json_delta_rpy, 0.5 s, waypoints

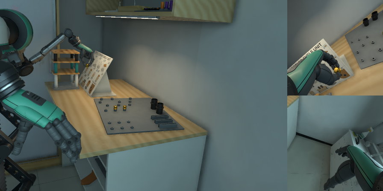R 401 -548 1035, 0 0 -100, 100 0 0, 96, tips 15 -12 123, 21 106 124, 4 106 125, -13 107 122, -28 104 102. L 343 542 1028, 5 3 -100, -92 -38 -5, 13, tips 15 -31 124, 23 -59 125, 6 -59 125, -11 -42 56, -22 -42 51. Base. Camera 540 -1001 1303, 11 95 -29, 99 -9 8

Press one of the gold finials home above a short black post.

{"right": {"position": {"x": 0.1, "y": 0.1, "z": 0.0}}, "left": {"position": {"x": -82.1, "y": 155.5, "z": 97.5}, "rotation": {"roll": 0.3, "pitch": 0.0, "yaw": 28.0}, "grip": 0.00, "thumb": {"thumb_x": 0.3, "thumb_y": -10.0, "thumb_z": -2.8}, "index": {"index_x": -0.8, "index_y": 4.3, "index_z": -1.2}, "middle": {"middle_x": -0.2, "middle_y": 5.1, "middle_z": -2.1}, "ring": {"ring_x": -0.2, "ring_y": -0.2, "ring_z": -0.2}, "little": {"little_x": 0.5, "little_y": 0.3, "little_z": 0.3}}, "base": {"forward": 0.1, "left": -0.2, "turn_left": 0.0}}
